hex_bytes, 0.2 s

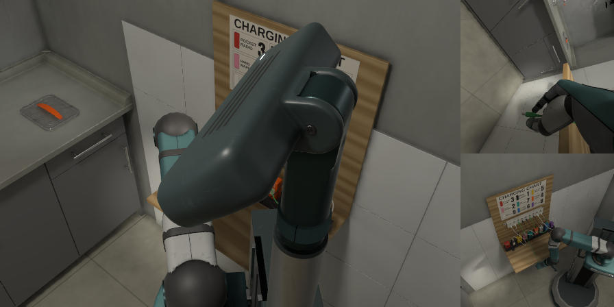R -129 1199 868, 33 92 20, -62 6 78, 5, tips 15 32 124, 16 61 126, 6 43 74. Base. Camera 1989, 0 67 74, 100 0 0

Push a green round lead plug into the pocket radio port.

8117FC7FA800800800F32800800800800800800800800800800800800
